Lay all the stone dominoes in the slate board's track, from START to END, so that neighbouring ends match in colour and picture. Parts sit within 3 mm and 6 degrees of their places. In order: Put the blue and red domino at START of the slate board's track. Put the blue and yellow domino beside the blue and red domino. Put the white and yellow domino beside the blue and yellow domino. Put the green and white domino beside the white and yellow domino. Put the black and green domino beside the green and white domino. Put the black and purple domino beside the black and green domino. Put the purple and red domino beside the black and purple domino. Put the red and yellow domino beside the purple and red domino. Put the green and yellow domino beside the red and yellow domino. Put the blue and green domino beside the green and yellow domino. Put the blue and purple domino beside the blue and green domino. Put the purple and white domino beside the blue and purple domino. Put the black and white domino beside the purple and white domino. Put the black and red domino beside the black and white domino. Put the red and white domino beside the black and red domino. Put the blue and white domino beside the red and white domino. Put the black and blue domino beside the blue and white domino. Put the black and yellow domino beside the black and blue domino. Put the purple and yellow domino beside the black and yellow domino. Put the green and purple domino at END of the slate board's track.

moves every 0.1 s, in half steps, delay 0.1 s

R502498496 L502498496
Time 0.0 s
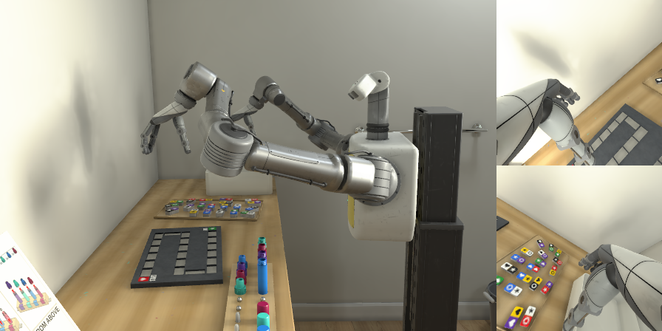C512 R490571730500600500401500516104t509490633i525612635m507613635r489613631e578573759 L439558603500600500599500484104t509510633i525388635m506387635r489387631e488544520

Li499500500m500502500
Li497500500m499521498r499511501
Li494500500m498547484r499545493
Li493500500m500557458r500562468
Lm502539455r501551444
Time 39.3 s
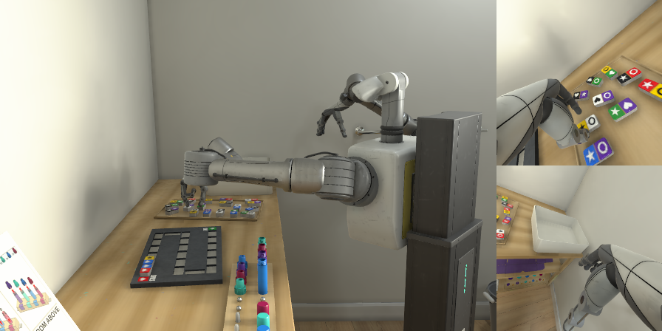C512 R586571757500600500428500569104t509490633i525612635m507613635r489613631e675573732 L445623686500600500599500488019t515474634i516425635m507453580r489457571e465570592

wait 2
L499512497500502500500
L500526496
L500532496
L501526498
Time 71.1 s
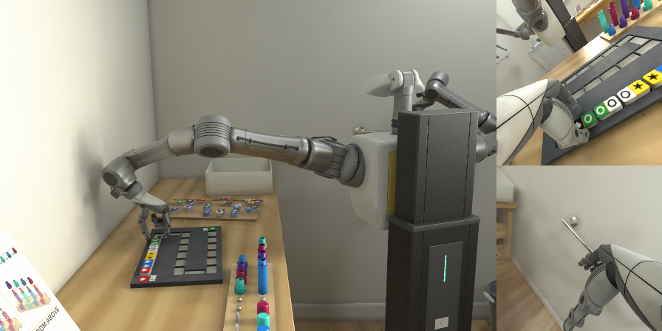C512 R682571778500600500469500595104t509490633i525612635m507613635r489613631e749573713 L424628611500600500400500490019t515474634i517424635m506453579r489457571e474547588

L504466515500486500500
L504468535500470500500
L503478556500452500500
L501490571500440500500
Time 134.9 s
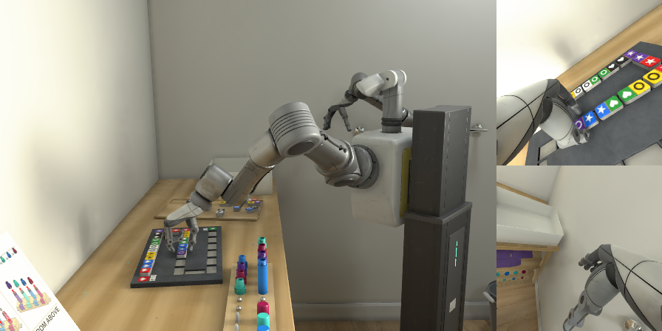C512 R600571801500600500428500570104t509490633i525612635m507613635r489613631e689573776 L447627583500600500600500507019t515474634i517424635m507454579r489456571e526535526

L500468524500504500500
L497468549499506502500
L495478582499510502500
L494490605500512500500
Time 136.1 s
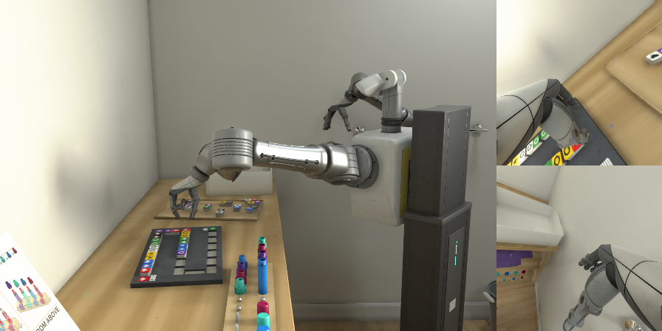C512 R599571802500600500428500570104t509490633i525612635m507613635r489613631e689573775 L443621645500600500599500484019t515474634i517424635m507454580r489456571e489551552

L491500635500514500500
L491498635501514503500
L491498635501516503500e460522616
L492500633502516501500
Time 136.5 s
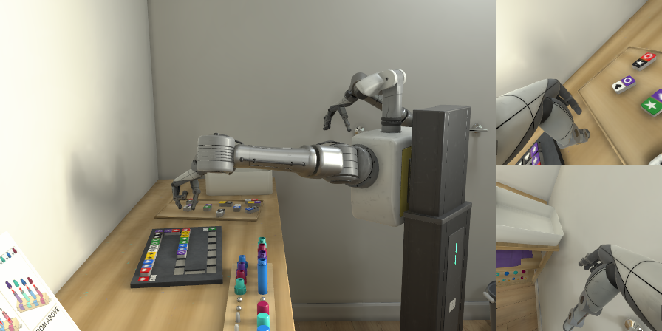C512 R599571802500600500428500570104t509490633i525612635m507613635r489613631e689573775 L440621673500600499596500473019t515474634i517424635m507454580r489457572e477557574

L491504619502514501500
L492508598502510501500
L494510570501508503500
L497512545
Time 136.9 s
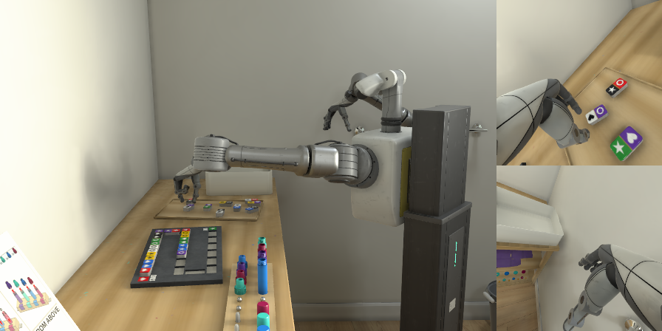C512 R600571802500600500428500570104t509490633i525612635m507613635r489613631e689573775 L439622697501600499594499465019t515474634i517424635m507454580r489457572e472561597

L499508522504502502500
hold
hold
L500500496500500500500
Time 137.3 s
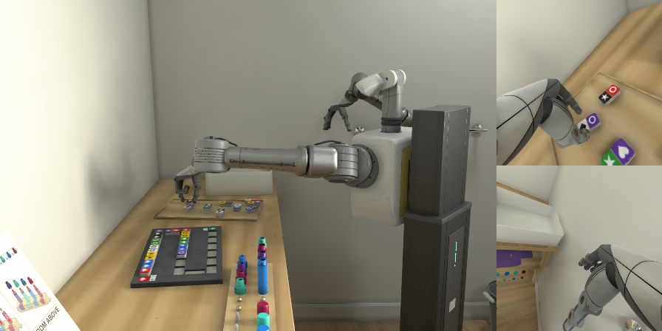C512 R600571802500600500428500570104t509490633i525612635m507613635r489613631e690573775 L438624702500600500593500463019t515474634i517424635m507454580r489457572e471563602

hold
hold
L502502501
L501506503
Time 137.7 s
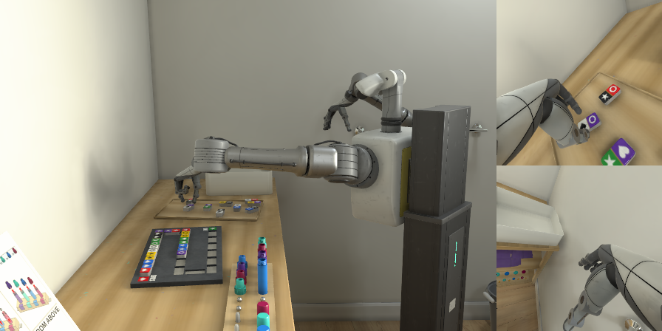C512 R600571802500600500428500570104t509490633i525612635m507613635r489613631e690573775 L438624702500600500593500463019t515474634i517424635m507454580r489457572e471564602

L501510503
L500514500
L501518498
L499522497
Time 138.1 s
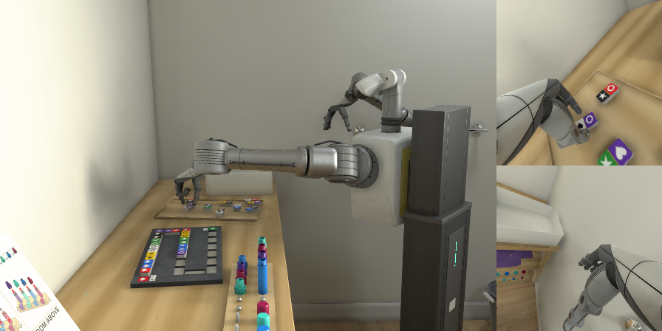C512 R600571802500600500428500570104t509490633i525612635m507613635r489613631e690573775 L438627702500600500593500463019t515474634i517424635m507454580r489457572e471565603

L499520497e499508506
L501514498e500500504
Le500500504
hold
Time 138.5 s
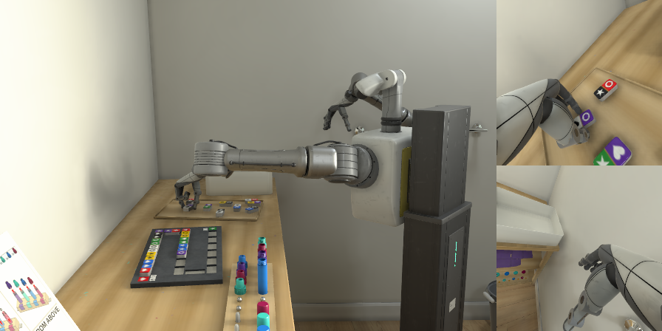C512 R600571802500600500428500570104t509490633i525612635m507613635r489613631e690573775 L438631702500600500593500463019t515474634i517424635m507454580r489457572e471566604

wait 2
Lt500499500i499501500
Lt501496500i500505500
Lt501496500i500505500
Lt501496500i500505500
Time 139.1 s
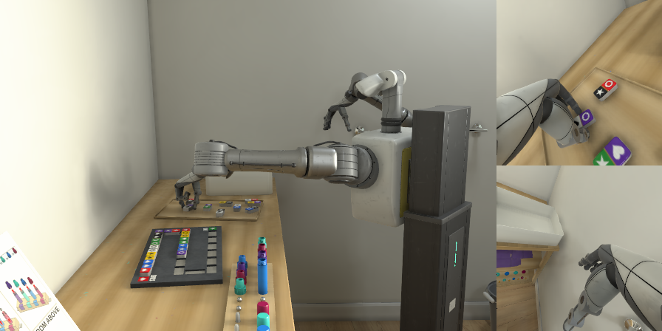C512 R600571802500600500428500570104t509490633i525612635m507613635r489613631e689573775 L438631702500600500593500463017t515473634i516426635m507454580r489457572e471566604

Lt500497500i500505500
Lt500497500i500505500
Li500504499
Lt500492498i501508497m500499498r500499498
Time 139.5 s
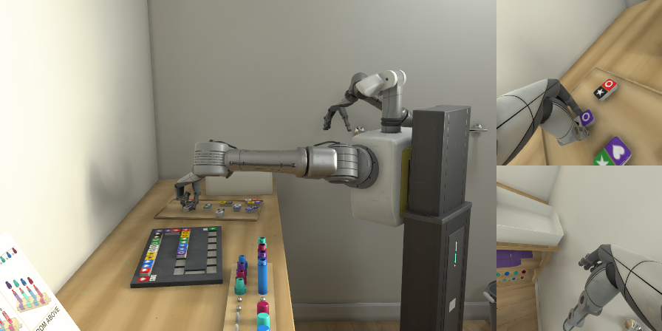C512 R600571802500600500428500570104t509490633i525612635m507613635r489613631e689573775 L438631702500600500593500463012t515470634i516430636m507454580r489457572e471566604

Lt501486496i502514495m500500496r501500497
Lt501484495i502514495r500500497
Lt501484496i502515496m500500497r500500497
L501492498t501485496m500500497r500500497
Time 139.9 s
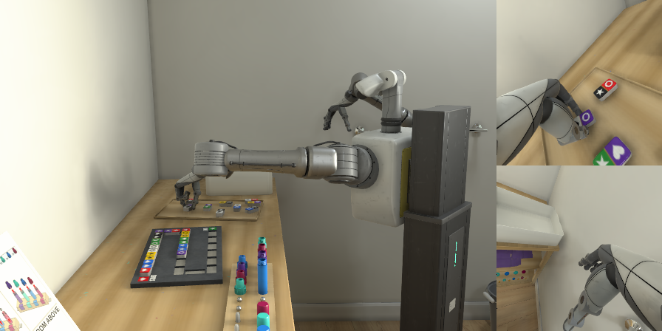C512 R600571802500600500428500570104t509490633i525612635m507613635r489613631e689573775 L438631702500600500593500463010t515468634i516432635m507453577r489457569e471566604

L501482498t501485496m500500497r500500497
L501470498t501485495m500500497r500499497
L501462494t501485495m500500497r500499497
L504456473500498500500t501485495m500500497r500499497
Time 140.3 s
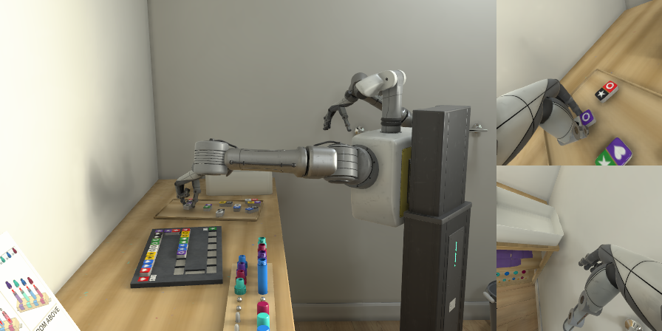C512 R600571802500600500428500570104t509490633i525612635m507613635r489613631e689573775 L438628702500600500593500463010t515468634i516432635m507453573r489456565e471565603

L505456447500496500500t501485496m500500497r500499497
L506470415500492500500t501485496m500499497
L508484391500490500500t501485496r500499498
L510494373500488500500t501485496r500499499e522474394
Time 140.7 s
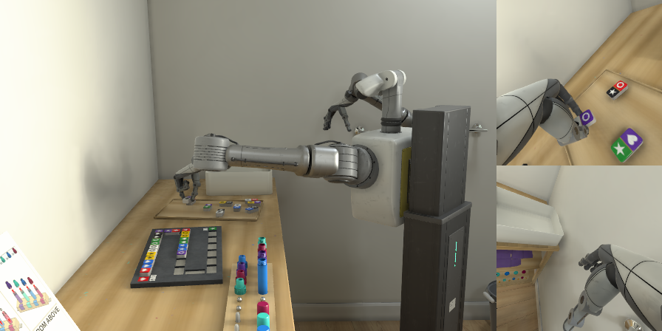C512 R600571802500600500428500570104t509490633i525612635m507613635r489613631e689573775 L439620693500600500594500466010t516468634i516432636m507453569r489455561e472560594

L509496365500488500500t501485496
L511500362499486497500t501485496r500499500
L512500360499486497500t501485496
L510500359498486499500t501485496
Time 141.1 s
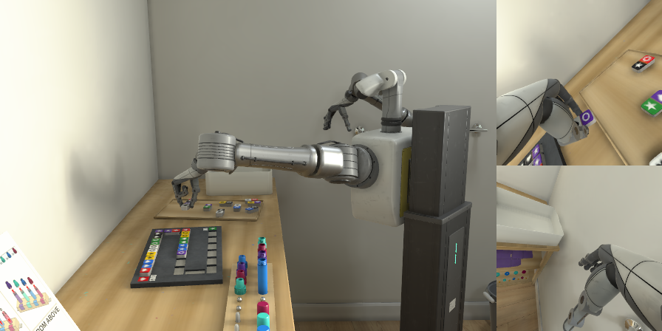C512 R600571802500600500428500570104t509490633i525612635m507613635r489613631e689573775 L441619666499600500597501474010t515468634i516432636m507452568r489454560e479555570

L510498359498486499500t501485496
L512500360499486497500t501485496
L512498360499488497500t501485496
L511498362498488499500t501485496
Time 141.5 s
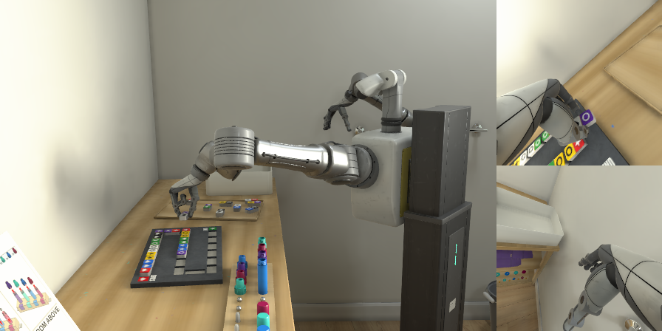C512 R600571801500600500428500570104t509490633i525612635m507613635r489613631e689573775 L443619641499600500599501483010t515468634i516432636m507452568r489453560e493549548

L511498362500486500500t501485496
L511498362500486500500t501485496
L513498363498486499500t501485496e594468444
L511500362498486499500t501485496e592472452
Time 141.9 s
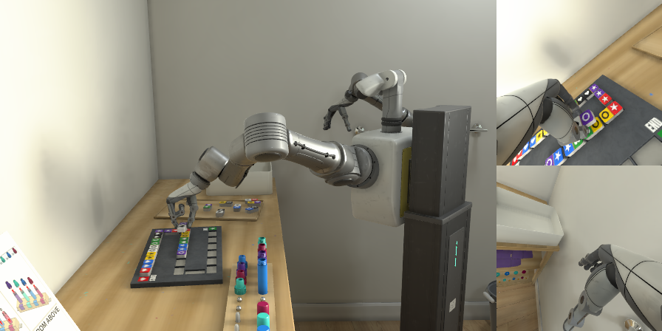C512 R600571801500600500428500570104t509490633i525612635m507613635r489613631e689573775 L445620609500600500600500493010t515468634i516432636m507452568r489453560e513539532

L512504364500488500500t501485496
L510510377500488500500t501485496
L510514397498490499500t501485496
L506522424498492499500t501485496
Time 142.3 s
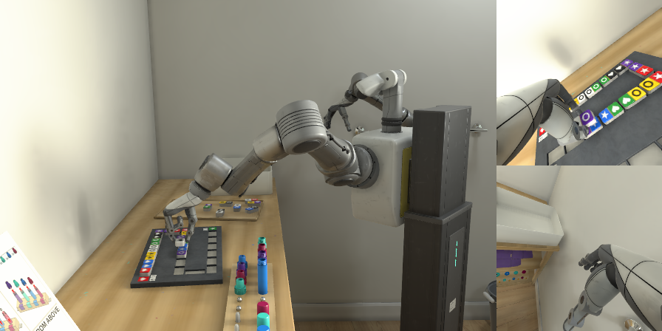C512 R600571801500600500428500570104t509490633i525612635m507613635r489613631e689573775 L447621581500600500600500502010t515468634i516432636m507452568r489453560e531533524

L504524449t501485496
L503516475500498500500t501485496
Lt501485496
Lt501485496
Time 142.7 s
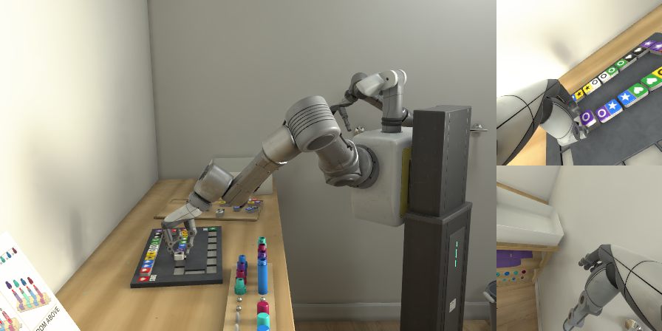C512 R599571801500600500428500570104t509490633i525612635m507613635r489613631e689573776 L448625570500600500600500506010t515468634i516432636m507452568r489453560e536532523

Lt501485496
Lt501485496
L501498498t501485496
L501502498t501485496
L503510499t500485496
L502514501t500485496
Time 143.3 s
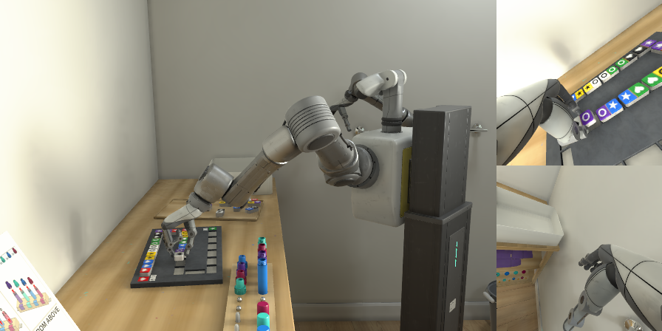C512 R600571801500600500428500570104t509490633i525612635m507613635r489613631e689573776 L448625570500600500600500506010t515468634i516432636m507452568r489453560e536532523

L503514499t500485496
L503510499t500485496
L503506499t500485496
L501504498t500485496
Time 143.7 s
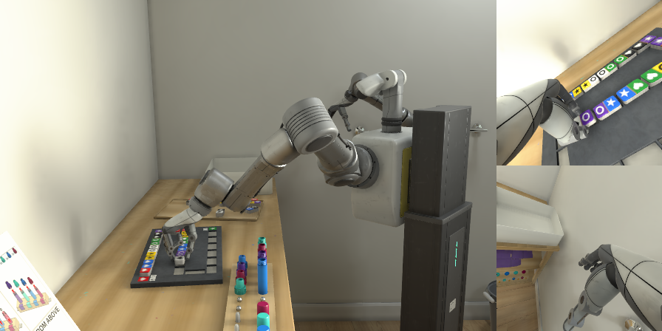C512 R599571801500600500428500570104t509490633i525612635m507613635r489613631e689573775 L448628570500600500600500506010t515468634i516432636m507452568r489453560e534533523

Lt500485496
Lt500485496
L502500501t500485495
Lt500485495
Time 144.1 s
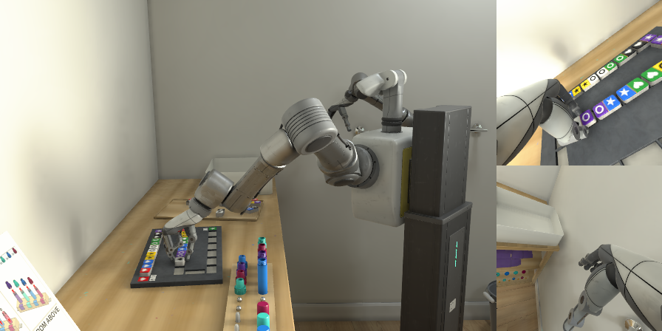C512 R600571802500600500428500570104t509490633i525612635m507613635r489613631e689573775 L448629570500600500600500506010t515468634i516432635m507452568r489453560e534533523

Lt500492498i501508498
L503498499t500500501i500501500
Lt500501500i500499500
hold
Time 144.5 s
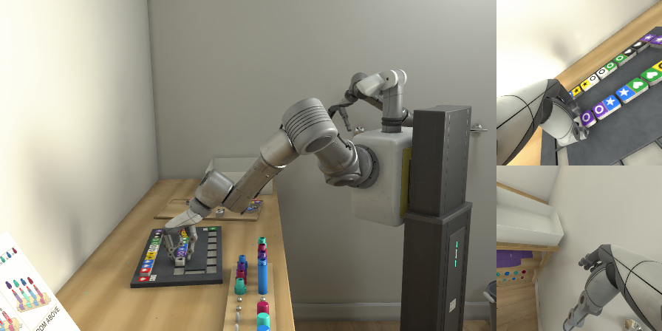C512 R600571801500600500428500570104t509490633i525612635m507613635r489613631e689573776 L449629570500600500600500506012t515470634i516431636m507452568r489453560e534533523

Lt500500499i500499500
Li500499500
Lt499504500i500494500m500500501
L500498500t499505500i500492499m500502504r500502505
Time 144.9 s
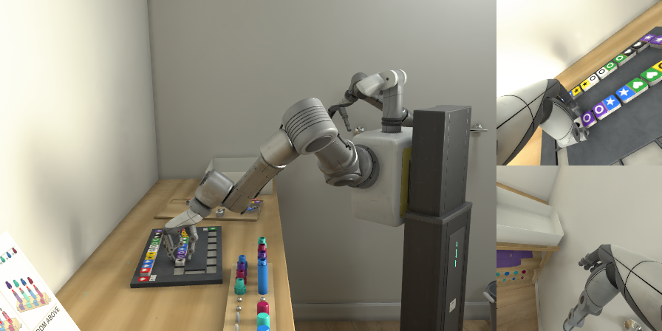C512 R600571801500600500428500570104t509490633i525612635m507613635r489613631e689573776 L449629570500600500600500506014t515471634i516430636m507452568r489453560e534533523

Lt500503501i500495500m500502508
Li500499500m499501508r500501506
Lt500499500m499499506r500501506
Lm500500502r500501505
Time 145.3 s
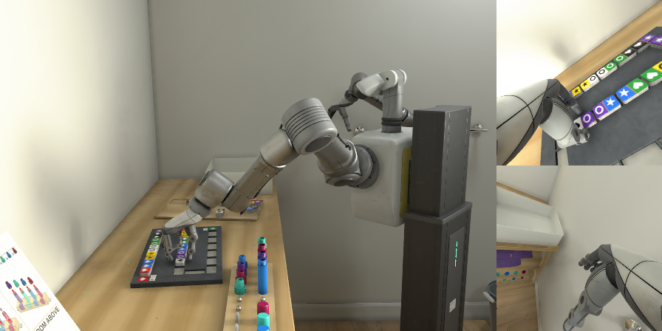C512 R600571801500600500428500570104t509490633i525612635m507613635r489613631e689573776 L448629570500600500600500506020t514475635i516424635m507454577r489455567e534533523

L503496499m500500502r500501503
L503492499m500499502
L501484498m500499502r500500501
L501476498
